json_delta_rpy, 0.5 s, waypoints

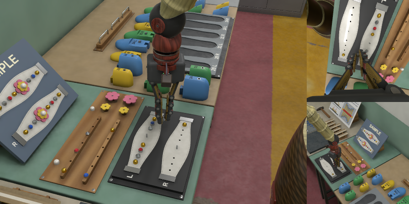R 498 -159 66, 1 0 -100, 96 26 1, 9. Camera 362 523 651, 19 -77 -62, -97 -23 0

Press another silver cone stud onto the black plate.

{"arm": {"position": {"x": -55.5, "y": -3.5, "z": -6.5}, "rotation": {"roll": -0.1, "pitch": 0.4, "yaw": 0.0}, "grip": 0.00}}
